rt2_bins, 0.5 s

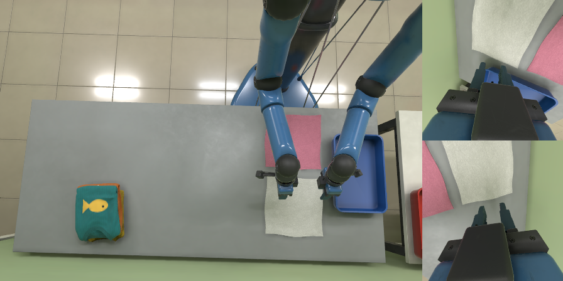R 565 -134 196, 36 11 -93, 93 -1 36, 32. L 567 25 197, 37 1 -93, -93 -1 -37, 32. Base. Camera 580 -413 1452, -17 1 -99, 1 100 1

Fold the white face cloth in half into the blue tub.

0 160 121 149 112 178 113 175 168 145 148 127 179 116 175 128 128 128
